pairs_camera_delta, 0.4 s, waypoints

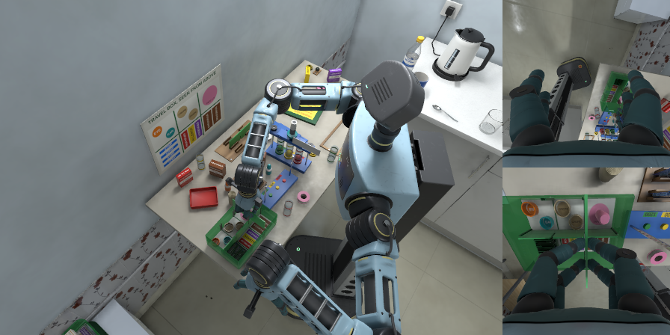R -10 151 1183, 1 57 82, 62 -65 44, 0, tips 19 -7 131, 19 7 131, -19 7 131, -19 -7 131. L 31 311 846, -1 56 83, -88 -39 26, 112, tips 19 66 131, 19 -66 131, -19 -66 131, -19 66 131. Base. Camera 1190, 1 -57 -82

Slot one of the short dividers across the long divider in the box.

R: position x=-1 y=+20 z=+29 rotation rx=+0.4 ry=-0.5 rz=+0.4 thumb thumb_x=+0 thumb_y=+7 thumb_z=-3 index index_x=+0 index_y=-12 index_z=-5 middle middle_x=+0 middle_y=-13 middle_z=-6 ring ring_x=+0 ring_y=+13 ring_z=-6 | L: position x=-1 y=+0 z=+0 rotation rx=-0.5 ry=+0.0 rz=+0.0 | base forward=+0 left=+1 turn_left=+0.0
